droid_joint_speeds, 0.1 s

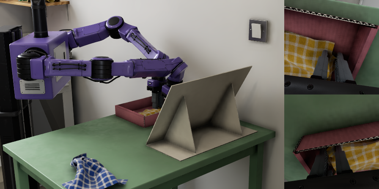R joints 89 6 81 41 -38 -104 -67, 619 -54 28, -16 16 -97, -74 -67 1, 20. L joints 109 8 53 71 -31 -74 20, 562 15 28, -5 -11 -99, 73 67 -11, 20. Torso joints 664. Base. Camera 690 -2007 685, -9 95 -28, 100 9 -3

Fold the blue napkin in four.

[0.19, 0.08, 0.01, 0.16, 0.12, -0.09, 0.12, 0.79, 0.29, 0.01, -0.02, 0.18, 0.02, -0.06, 0.15, 0.79, 0.000, 0.000, 0.000, 0.00]
